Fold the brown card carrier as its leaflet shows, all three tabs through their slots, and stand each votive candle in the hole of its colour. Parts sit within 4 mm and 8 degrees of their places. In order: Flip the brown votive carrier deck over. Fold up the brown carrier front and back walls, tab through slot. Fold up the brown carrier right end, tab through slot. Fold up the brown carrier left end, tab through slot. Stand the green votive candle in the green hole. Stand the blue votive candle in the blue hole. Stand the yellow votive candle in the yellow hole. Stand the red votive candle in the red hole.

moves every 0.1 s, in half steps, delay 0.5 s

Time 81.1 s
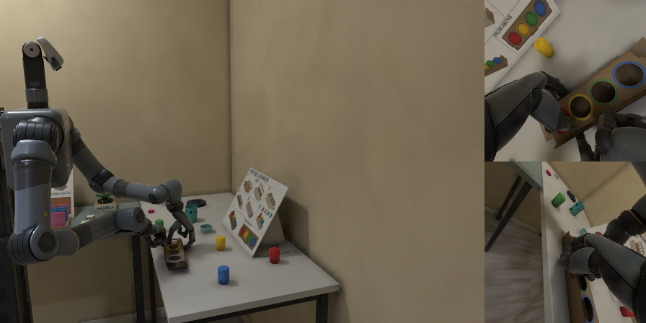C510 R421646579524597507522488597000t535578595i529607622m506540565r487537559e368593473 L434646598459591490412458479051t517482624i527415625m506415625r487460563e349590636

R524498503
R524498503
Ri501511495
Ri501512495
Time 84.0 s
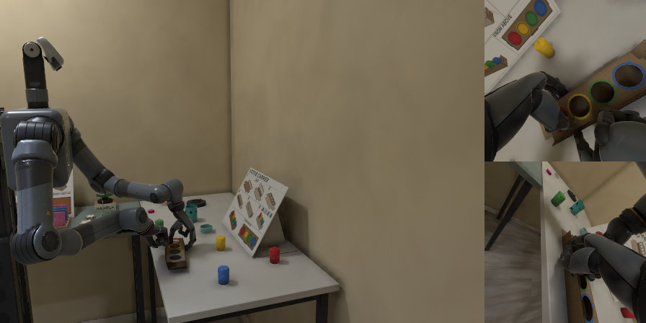C510 R422646580524597506522488597000t535578595i530611620m506540565r487538559e369593474 L435646599458590490412457479050t515480623i527414625m506413625r487460563e350590636

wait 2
Ri501511494 Lt503492501
hold
Ri501510495 Lt503492500
L484520495
hold
Ri501509495 L484520495500500504500
hold
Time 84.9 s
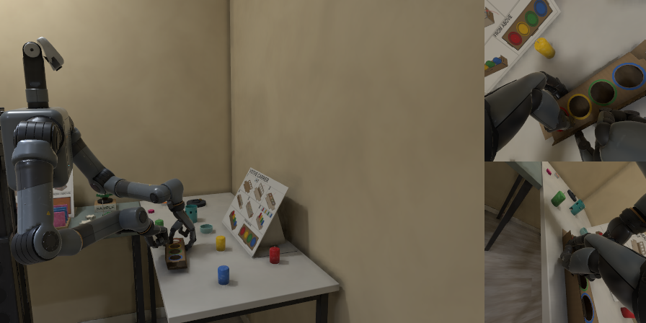C510 R422647580524597506522488597000t535578595i530612620m506540565r487537559e370593474 L435645599458590490412457479049t515479624i527414625m506413625r487460563e350590636

hold
Ri501509496
Ri501508496
hold
Ri501508497
Ri501508497 L486520496t502497499i500501500m500501499r500500504
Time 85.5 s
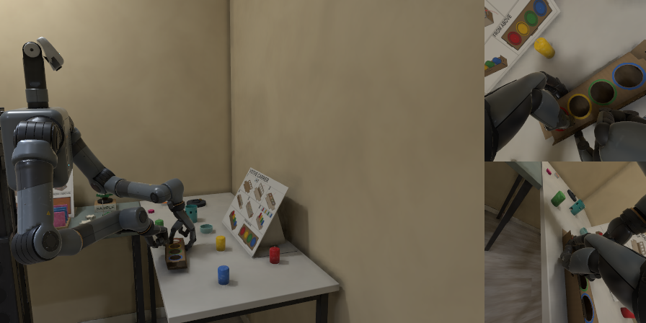C510 R422647580524597506522488597000t535578595i530611619m506540565r487537559e370593474 L435645599458590490412457480049t515479624i527413625m506413625r487460563e351589636

R511494502501512498500 L492520497501502503500t502492498i500503500m500504499r500500502
R502494504501514498500i501508497 L498520499499504502500r500499500
R495494504503514499500i501507497 L505520503500504500500r500500497
R491494503 L509518504501504498500r500500497
R486494496503508499500i500504497
R484490485i500501499 L503516502500502500500
R494482472i499494502 L501514503
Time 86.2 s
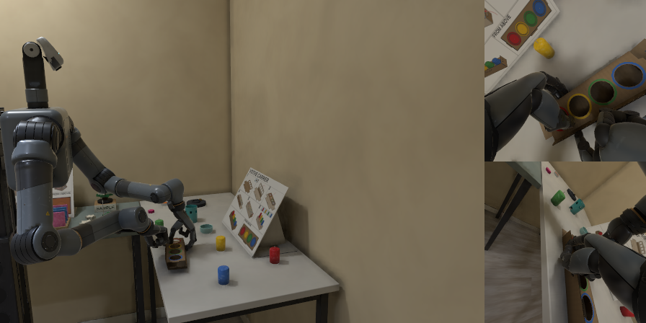C510 R422646580524597505525489596000t535578595i530612620m506540565r487537559e367594475 L435646599458590491412457481050t516480624i527414625m506413624r487459565e351589636

R510474466i499493503
R527480465
R537492472
R540504478i500499501
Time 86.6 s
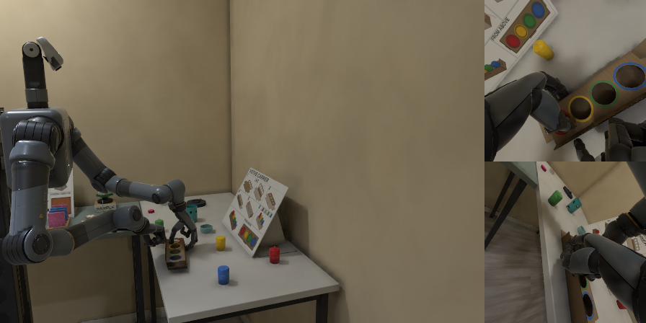C510 R418645578525597505529487595000t535578595i530617617m506540565r487537559e361594474 L436646599458590492412457482051t516484624i527418625m506416624r487459562e352589635

R536512485
R522522492
R508526498
R502518501
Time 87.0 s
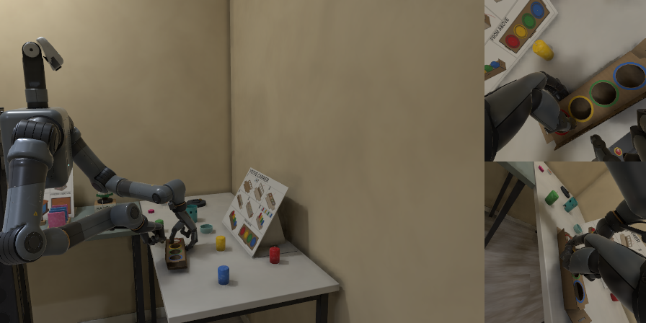C510 R422640571525597505529487595000t535578595i530610620m506540565r487537559e364590468 L436646599458590492412457483050t516484624i527418625m506416624r487459562e352589635

hold
hold
R494504498499502502500 L502518504501500491500
R487504499499504502500i500499500 L505518503503500485500
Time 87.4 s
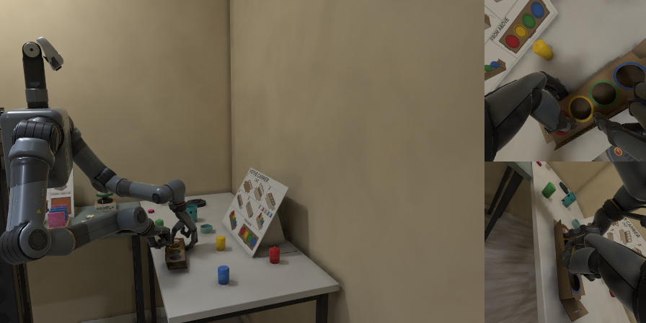C510 R427644569525597505529487595000t535578595i530610621m506540565r487537559e366589467 L436646599457590492412457483050t516484624i527418625m506416624r487459562e352589636

R484504499 L507518504t502491499
R481504500 L508520505502500494500t502488499i501500500r500499499
R484504499 Lt502486498m500501500r500499498
R487502499 Lt501489499m500499501
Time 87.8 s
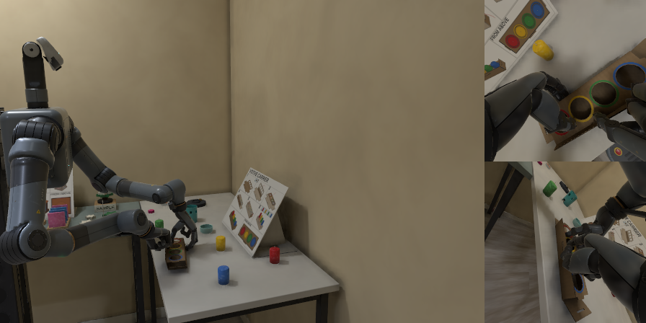C510 R427645569525597505530487594000t535578595i530611620m506540565r487537559e365589467 L437646599459591492411459483052t516486624i527418625m506416624r487459562e352589636

Lt501490499
hold
R502502501 Lm500499500
Lt500495499m500498500r500500499
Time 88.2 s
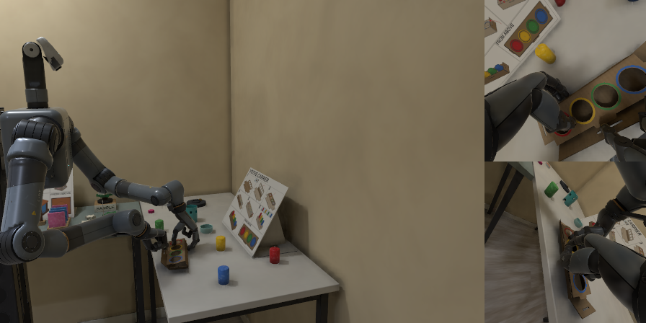C510 R423645568525597505532487594000t535578595i530610620m506540565r487538559e362590467 L438647599464593493409464482043t517480623i526422624m506419624r487459561e351589636

Lt500496500i501495501
Lt500497500i501494501m500497501r500500501
Lt500498500
Li501493500m500497501r500501502
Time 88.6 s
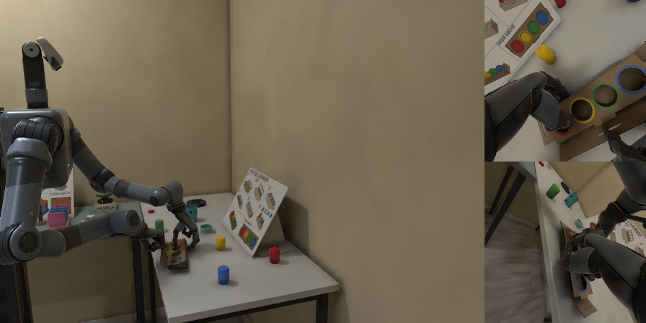C510 R422645568525597505531487594000t535578595i530610620m506540565r487537559e361590467 L438647599465593493408464482040t517477623i526422624m506419624r487458560e350589636

Lt500498500r500501502
R503502502 Lr500501502
Lm500496501r500500502
Lt500498500r500500502
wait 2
R481496511500502500500 L504506505498504518500r500500501
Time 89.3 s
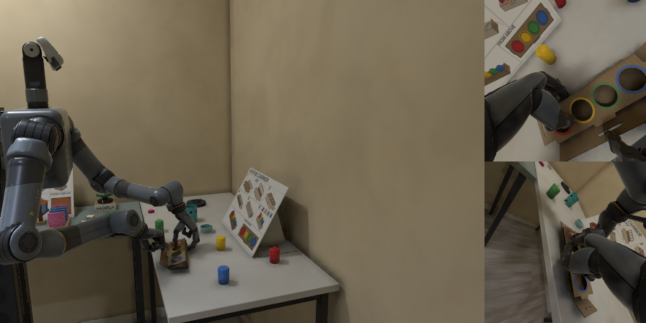C510 R422645568525597505531487594000t535578595i530610620m506540565r487538559e361590467 L438647599465593493408464482041t516477624i526421624m506418624r487460563e350589636

R460492525500504500500 L509500504496506528500
R456502536500504500500 L508500503496504521500
R463512543
R480524539
R502530530
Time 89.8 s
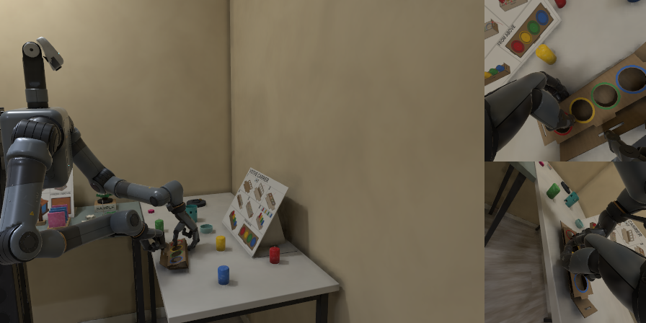C510 R420645569525597505532487594000t535578595i530610620m506540565r487537559e359590467 L439647600461592493410460484041t516477624i527421624m506418624r487460564e352589636

R520522517 L502506501
R528506508500500500500
R528492504
R524486503
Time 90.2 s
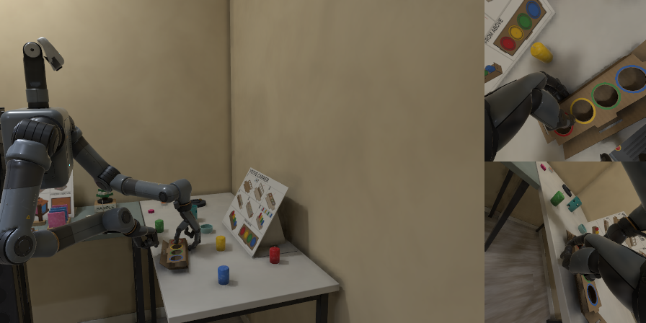C510 R412647577525597504534487593000t535578595i530610621m506540565r487537559e352594475 L439646600453588492413452486042t517477624i527419624m506417624r487459565e357587634

R515488503
hold
Ri500501500
hold
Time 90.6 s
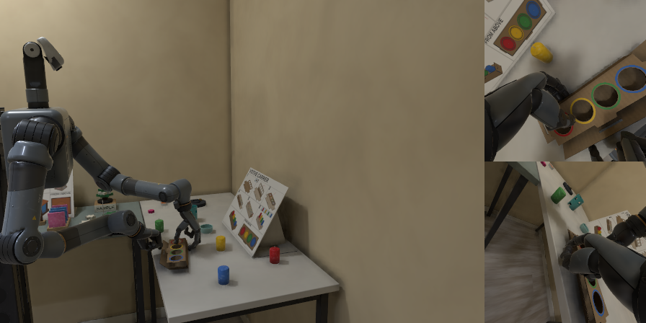C510 R417649580525597504534488593000t535578595i530610621m506540565r487537559e356596478 L439646600453588492413452486042t516477624i527419624m506417624r487459565e357587634

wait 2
L502504501500500507500
R503500502 L503500502498502511500
R508498503 L503502502499502509500
R514496504500502500500 L502502501500502504500
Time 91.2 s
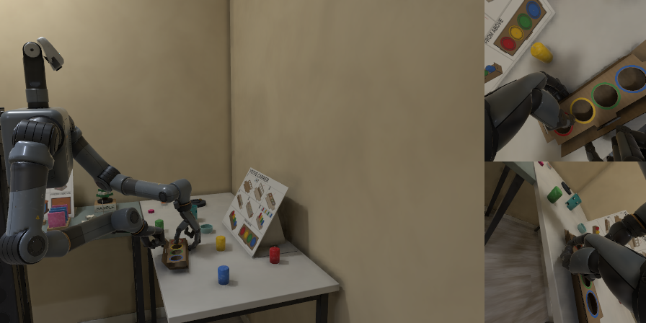C510 R419648580525597504533487593000t535578595i530610621m506540565r487537559e358596478 L439646600453588492413452486042t516477624i527419624m506417624r487459565e357587634

R516494505 L500502500498500506500
R516494505 L500502500497500508500
R515496503
R516498501 Li500498500
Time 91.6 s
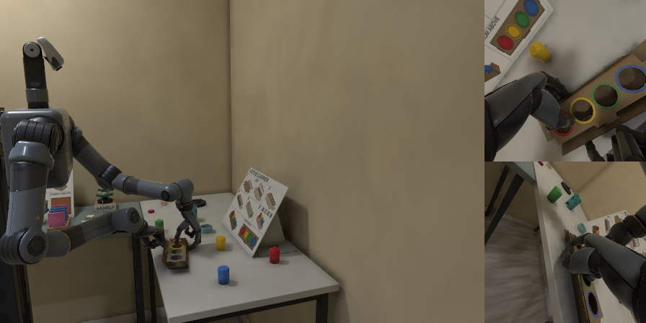C510 R419647580525597504533487593000t535578595i530610621m506540565r487537559e359596478 L440646600449585492416448487043t516477624i527418624m506416625r487459565e359585633

R518498502500502500500i500501499 Lt500501500
R518496502 L497506501
Ri500502499
Lt501497499i500502500m500503499
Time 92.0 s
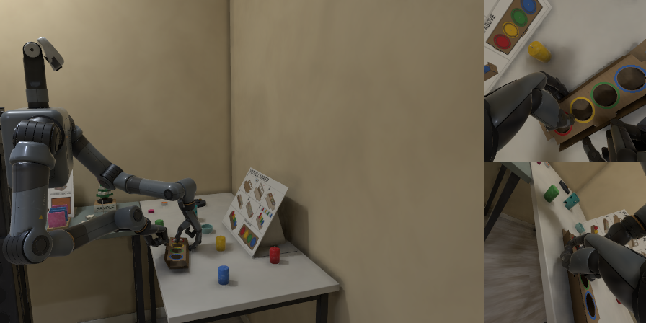C510 R422646581525597504534487593000t535578595i529609621m506540565r487537559e361596479 L440645600446584491417445488043t516475624i527416624m506415625r487459565e361584632

Lt501494499i500504501m500504500r500500498
Ri500504499 Lr500500497
Lm500504500
Ri500504498 L494508501501500503500r500499498
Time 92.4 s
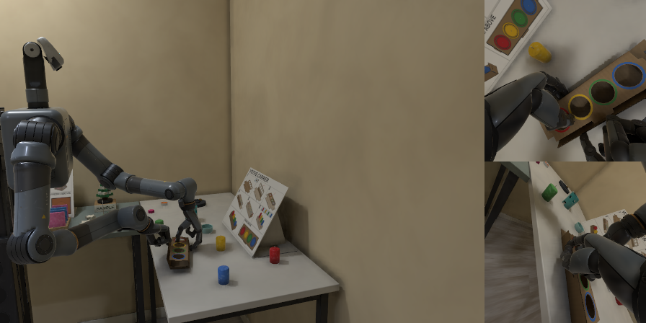C510 R424646581525597504533487594000t535578595i529608621m506540565r487537559e363596479 L440645600446584491417445488046t516476624i527414624m506413625r487459565e361584632

Ri500505498 Li500503500
hold
R509498501 L493508500
R511498502
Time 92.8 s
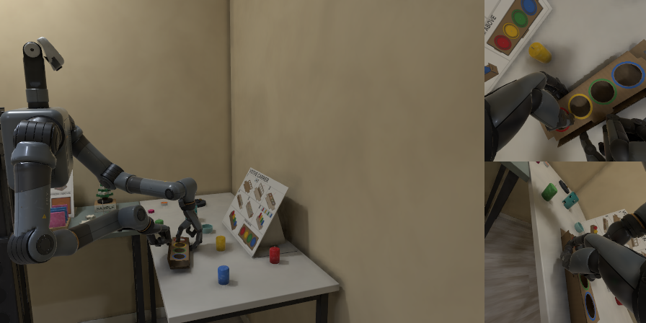C510 R424646581525597504533488593000t535578595i529608621m506540565r487537559e363596479 L440645600446584491417445488044t517475623i527414625m506413625r487459562e361584632

R515498503i501505498 L490510501
R515496503
Ri501507497 L490510501
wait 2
Ri501508497 Lt501498501
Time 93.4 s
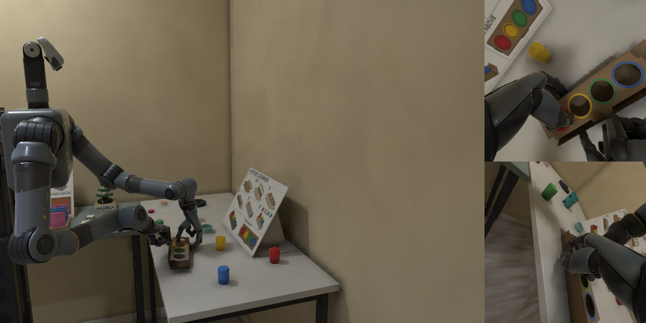C510 R424646581525597504533488594000t535578595i529608621m506540565r487537559e364596479 L440645600446584492417445488043t517473623i527414625m506413625r487458561e361584632

Lt501494500
Lt502492500
Ri501509496 Lt502490499
Lt502490498
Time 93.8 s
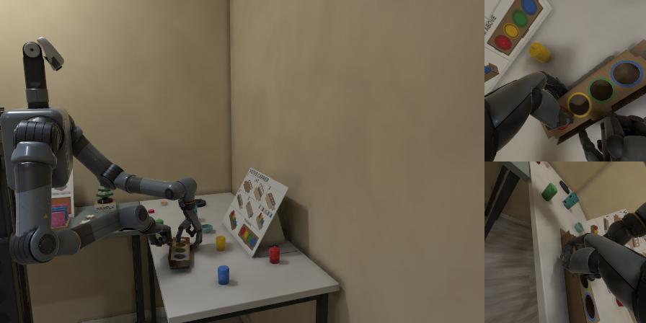C510 R425646581524597504532488594000t535578595i529608621m506540565r487537559e365596479 L440644600446584492417445488043t517472623i527412625m506412625r487458561e361584633

Lt502494499
hold
R506498502 Lt500505500
Lt500506500
L491510499t500506500
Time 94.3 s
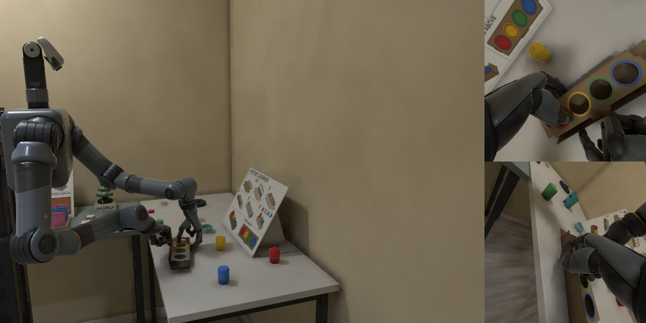C510 R425646581525597504532488594000t535578595i530610620m506540565r487538559e365596479 L440644600446584492417445488039t517467623i527412625m506412625r487458561e361584633

Lt500506500
Lt500503500i500503500
L491510499499500502500t501501499
R505504503500508500500i500502499 L491510499502504494500
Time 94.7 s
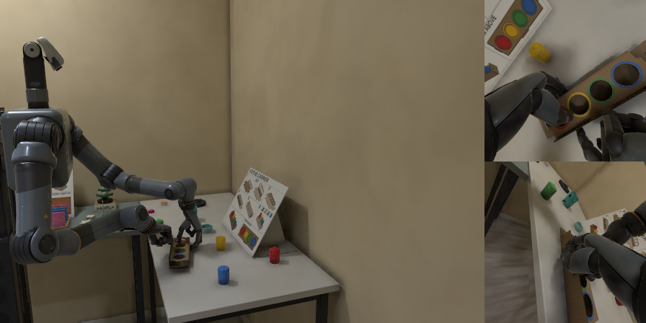C510 R425646581525597504533488594000t535578595i530612619m506540565r487537559e365596479 L440645600446584492417445488041t517470623i527413625m506412625r487458561e361584633

R501506506500512500500 L491510499503506488500
R485502502i500501500 L493510500502504489500
R469496489 L496510500500502493500
R464482463i500500501 Lm500503500
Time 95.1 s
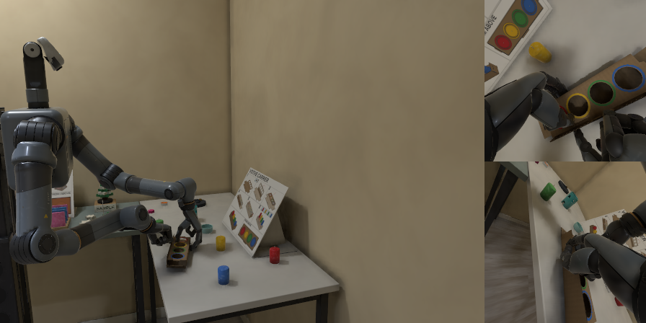C510 R425645582525597505533487594000t535578595i530615618m506540565r487537559e365596479 L440645600447584492417446488046t516475623i527414625m506412625r487458561e360585633

R473468435499506502500i500496502 L497508501m500501500
R485466424496514509500i499495502 Lm500499500
R493474429494522517500i500497501 Lt500498500
R501484443491528521500i500498500
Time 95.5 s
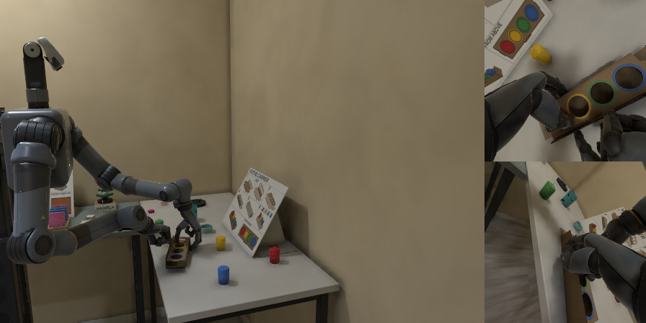C510 R422646581525597503537487592000t535578595i530615618m506540565r487537559e359596480 L440646600454588494412453490045t517477623i527416625m506415625r487458561e357586635

R505490458491532521500i500499500 L497508501m500502500
R507492467491534521500 Li500501500
R508492469490532522500
R508494469492532523500
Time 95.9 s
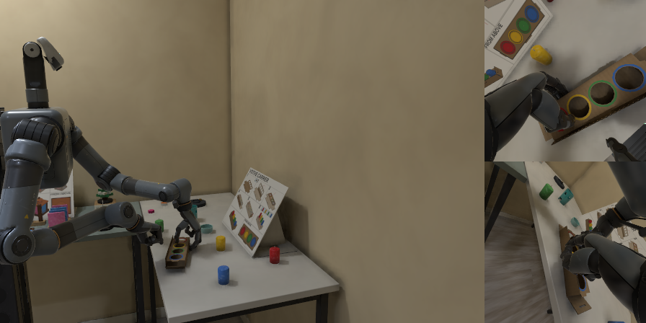C510 R418639566520598499546491588000t535578595i530611620m506540565r487537559e352591470 L440646600454588494412453490045t517477623i527416625m506415625r487458561e357586635

R512494470493532522500
R511492472491532521500
R513492473490532522500
R513492473490532522500
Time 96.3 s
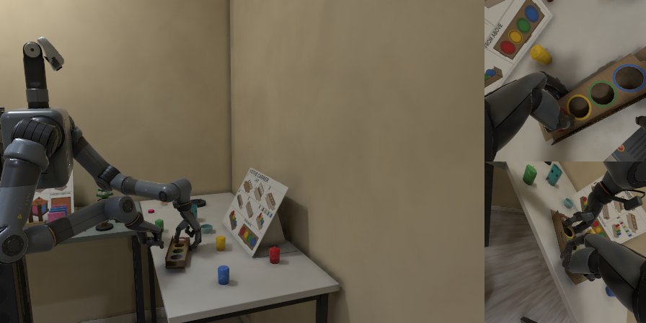C510 R418637558503600491566505575000t535578595i530610620m506540565r487537559e349592472 L440646600454588494412453490045t517477623i527416625m506416625r487458561e357586635

R516492472490530522500
R517492473491530521500
R517494473491532521500
R517494473491532521500
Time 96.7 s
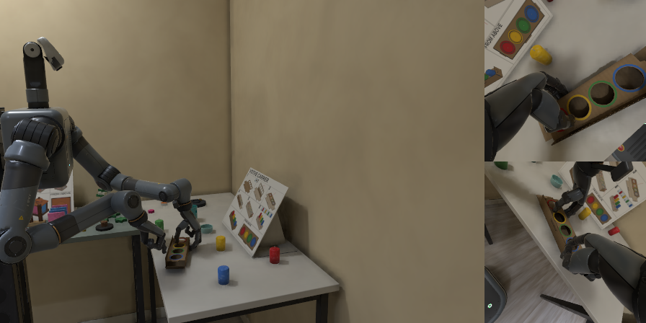C510 R420636551484598487580520557000t535578595i530610620m506540565r487537559e349595478 L440646600454588494412453490045t517477623i527417625m506416625r487458561e357586635

R519492474491530521500
R521492475492530523500
R522494476491530521500
R514496485494518513500
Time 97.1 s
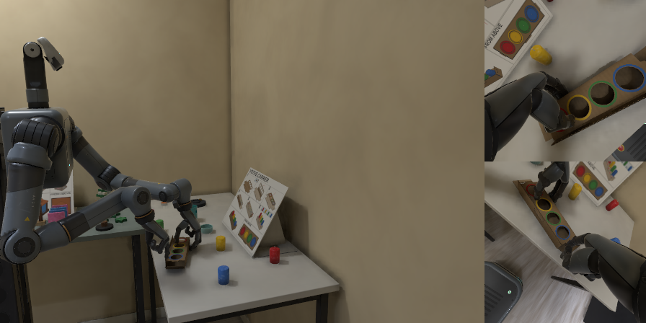C510 R422634545466593488586537535000t535578595i530610620m506540565r487537559e352598485 L440646600453588494412453490045t517477623i527417625m506416625r487458561e357586635

hold
R500500500500500500500
hold
hold
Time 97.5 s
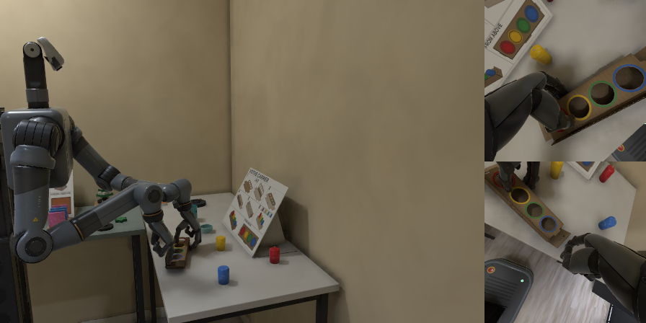C510 R426632540449586493585552513000t535578595i530610620m506540565r487538559e358600492 L440646600453588494412453490045t517477623i527417625m506416625r487458561e357586635

hold
hold
R500498500
hold
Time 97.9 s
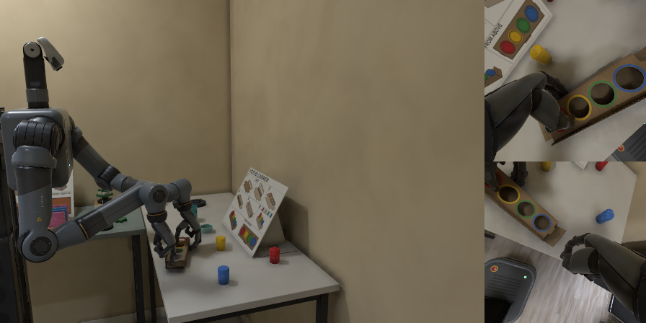C510 R426632539447585494584553510000t535578595i530610620m506540565r487537559e358600492 L440646600453588494412453490045t517478623i527417625m506416625r487458561e357586635

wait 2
R487526506501504484500 L497508501502504494500
R472550513502506471500 L497510501500506488500
R465554518504506467500 L496512500501508487500
R470544524504506472500 L494514501501508487500
R482526531502504482500
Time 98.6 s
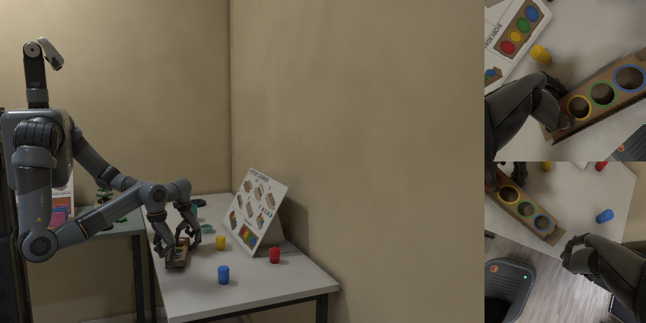C510 R426632539447585494584553510000t535578595i530610620m506540565r487537559e358600492 L440646600453588494412453490045t517478623i527417625m506416625r487458561e357586635

R493506536 L496518502t500496500
R500490538 L496518502
R501484536e525506506
R500486533e531506496
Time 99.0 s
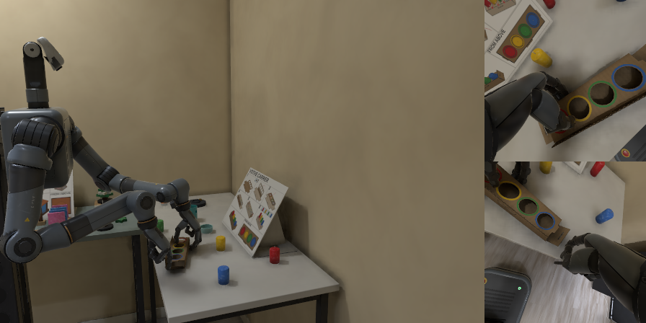C510 R421641542464593497593536508000t535578595i530610620m506540565r487538559e344598487 L440645599460591497409460494046t516479623i527417625m506416625r487458561e354587636

R498492529e527504498
R499498528e517504506 Lt500497500
R499498528
R499498523
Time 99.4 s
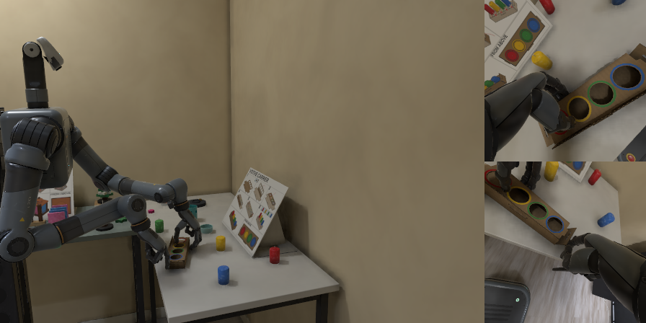C510 R420642549469595498595531507000t535578595i530610621m506540565r487538559e345598490 L440645599461592497408461495047t516480623i527417625m506416625r487458561e354587636

R500498512
R502496489i500502499
R505488470e481496488 Lt504495500
R505468470e484498495
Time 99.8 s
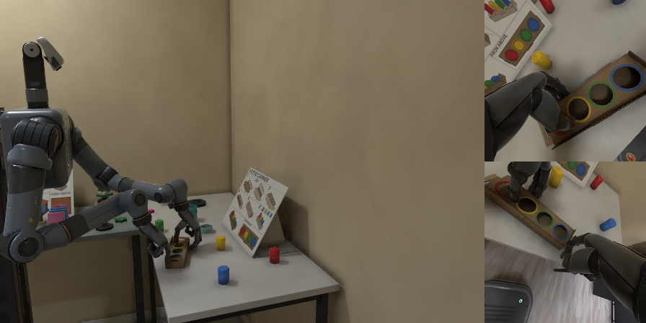C510 R420640554469595497595531506000t535578595i529609621m506540565r487538559e350599490 L440646600461592498408461494048t513482623i527417625m506416625r487458561e354587636

R503450485
R503462495
R503486499
Lt503496500
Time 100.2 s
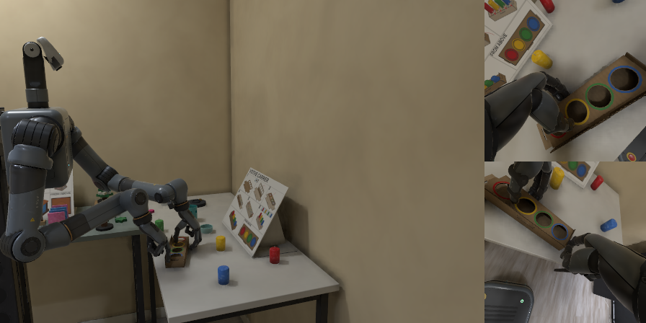C510 R420639554469595498595531506000t535578595i530610620m506540565r487538559e348599490 L440646600461592498408461495050t512483623i527417625m506416625r487458561e354587637

hold
hold
R506498506500484500500 L502510501499498509500t506507501r500501505
R511494512499468502500 L508506503498498518500t507508501
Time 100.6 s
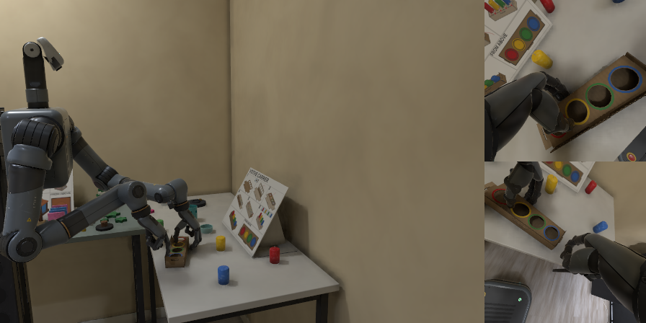C510 R420632551469595498595531507000t535578595i530610620m506540565r487538559e348599490 L440646600461592498408461495050t512483623i527417625m506416625r487458561e354587637

R516492515500464504500 L512490503499500516500t506509501
R519494515500464504500 L512474503499500509500t502504500
R518496516500462500500 L513460501t499500500
R517500518502462497500 L506458506t498498500
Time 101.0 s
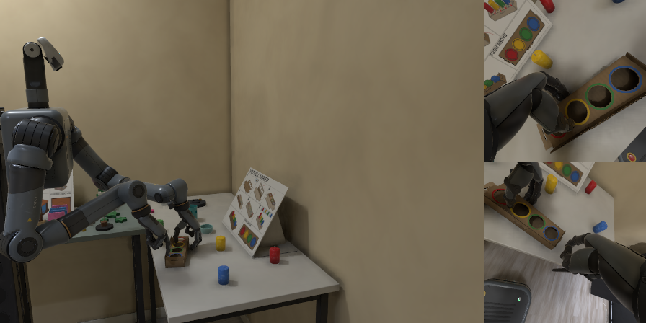C510 R420631551469595496594531511000t535578595i530610620m506540565r487538559e349599490 L440646600458591497409458494051t513484623i527417625m506417625r487459562e355587636

R520506520506464494500 L487468535500500496500e481496533
R526512519508466491500 L466482564501500491500e450506556
R528518523510468488500 L455490578502500489500
R527518524511468486500 L451492580501500491500
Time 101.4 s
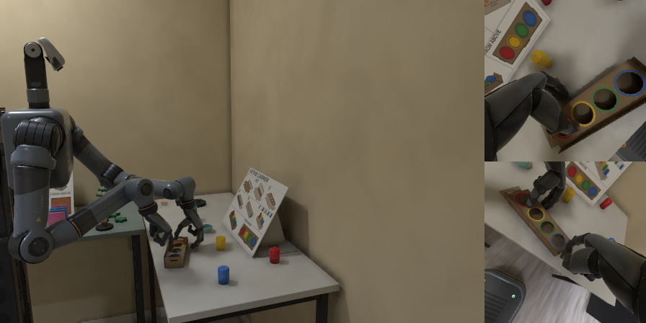C510 R424630554469594487587533536000t535578595i530610620m506540565r487538559e358599489 L442642601451587496413451495058t519492624i527417625m506417625r487459566e360584635

R529520526512468484500 L454492580501500491500
R528520523511470486500 L455492578501500491500
R517512514508482491500 L455492578501500491500
R507504504 L455492573501500491500
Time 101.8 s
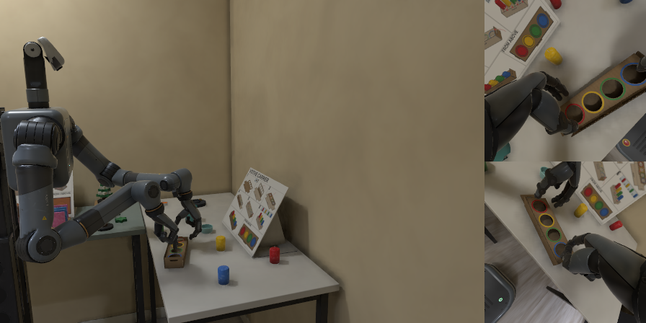C510 R430633558479597485576526559000t535578595i530610620m506540565r487538559e364598486 L437637612456590497410456494056t517490624i527417625m506417625r487459566e352585644

L471494545
hold
L502500501500500500500
hold
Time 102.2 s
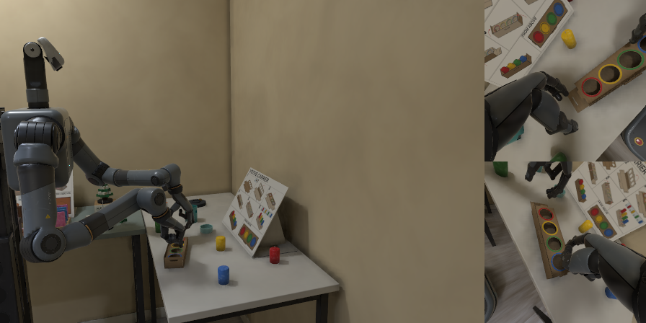C510 R436636563491599488564515575000t535578595i530610620m506540565r487538559e368597483 L427635629463593497407463494056t517490624i527417625m506417625r487459566e336585654

hold
hold
hold
R498500499
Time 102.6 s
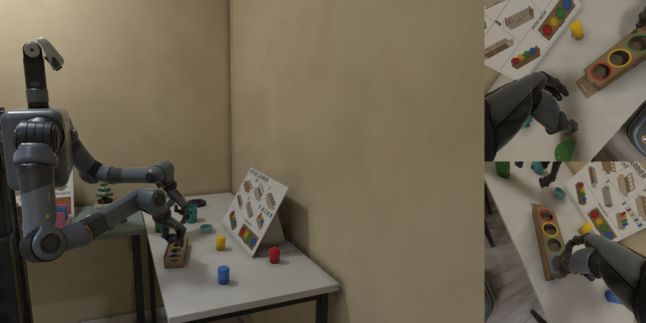C510 R436636563491599489564514575000t535578595i530610620m506540565r487538559e367597483 L424634635465594497406465494056t517490624i527417625m506417625r487459566e330584657

R498500499
R497500501500498500500
hold
hold
